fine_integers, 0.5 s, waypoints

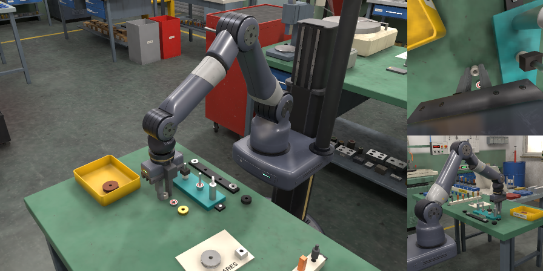R 565 21 835, 0 0 -100, -100 0 0, 18. Base. Camera 999 660 1475, -58 -64 -51, -74 67 1
56488,2137,83475,22165,-22253,8,1840,0,0,0

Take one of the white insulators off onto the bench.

56456,2145,83302,22171,-22266,15,3240,-5,1,0
